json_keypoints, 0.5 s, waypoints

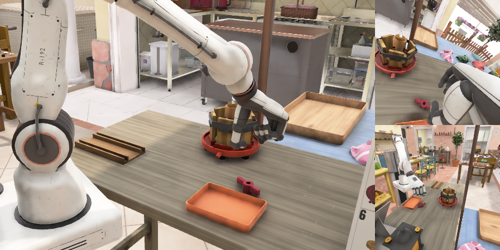R 570 -134 145, 0 9 -100, 100 -8 -1, 27, tips 24 32 155, 24 100 156, 9 62 106, -14 57 94, -30 56 84. Base. Camera -152 -791 589, 56 74 -37, 80 -59 2
{"arm": {"points": [569.6, -144.0, 264.5, 546.2, -131.7, 145.1, 593.4, -135.6, 144.8], "thumb": [23.8, 32.3, 154.9], "index": [23.7, 100.3, 156.2], "middle": [9.0, 61.8, 105.5], "ring": [-14.0, 57.4, 93.5], "little": [-30.0, 55.6, 84.2]}, "base": [0.0, 0.0, 0.000]}

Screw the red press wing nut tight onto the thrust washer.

{"arm": {"points": [565.5, -147.2, 179.1, 542.2, -135.5, 59.5, 589.8, -138.6, 59.5], "thumb": [23.8, 32.4, 154.9], "index": [23.7, 100.2, 156.1], "middle": [9.0, 61.7, 105.0], "ring": [-14.2, 57.4, 92.8], "little": [-30.1, 55.8, 83.8]}, "base": [-0.1, -0.2, 0.000]}
